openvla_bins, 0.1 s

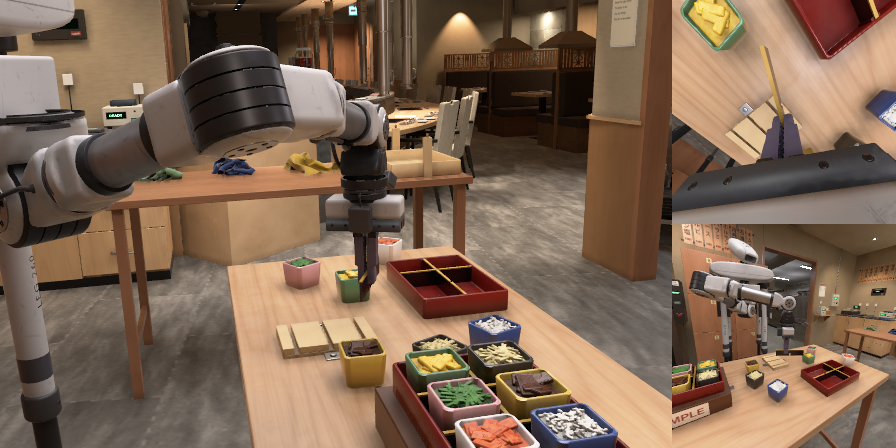R 47 77 996, 4 97 23, 97 2 -25, 3. Base. Camera 405, -3 -97 -24

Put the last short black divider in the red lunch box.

136 126 135 129 142 131 1 128 128 128
